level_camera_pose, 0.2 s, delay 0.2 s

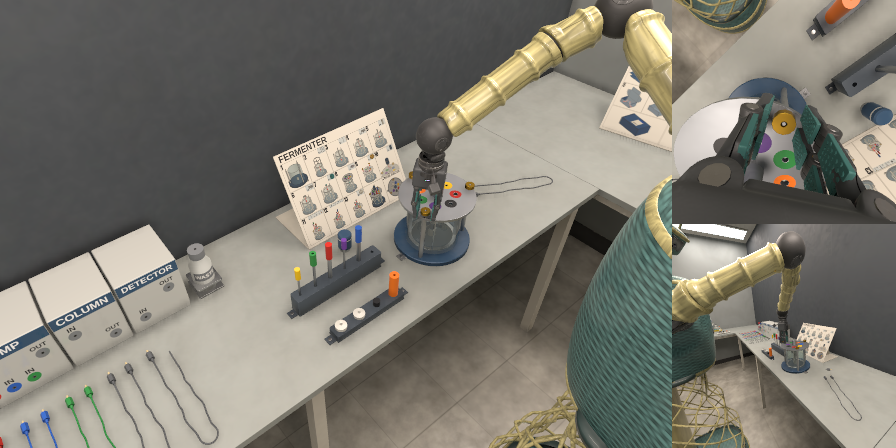R 214 913 1037, 0 100 0, -96 0 29, 35. Base. Camera 1112, -2 68 73, 100 3 0
R553728509500600500404500529035 B500500500

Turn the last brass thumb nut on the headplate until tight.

R553728509500600500401500511036
